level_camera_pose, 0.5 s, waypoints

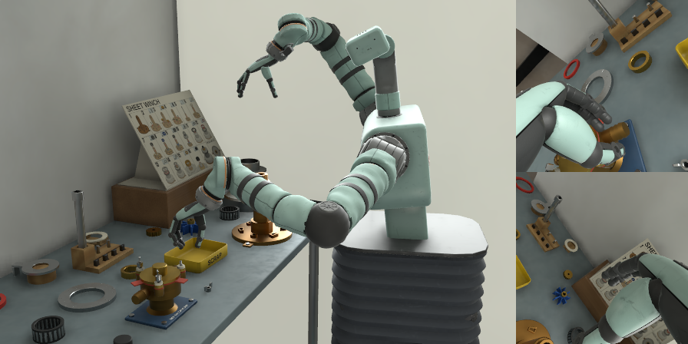R -4 225 1681, 0 100 0, -98 0 20, 81, tips 13 -10 103, 18 89 104, 3 90 105. L -169 531 1334, 1 100 0, 100 -1 -9, 25, tips 13 -21 105, 18 -58 105, 3 -59 105. Base. Camera 667, 0 26 97, 100 1 0
R499556670500600500402500520081t500500500i500500500m500500500 L458633584501600500600499491025t500500500i500500500m500500500 B500500500

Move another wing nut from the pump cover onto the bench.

L434630571500600500598500517025t499500500
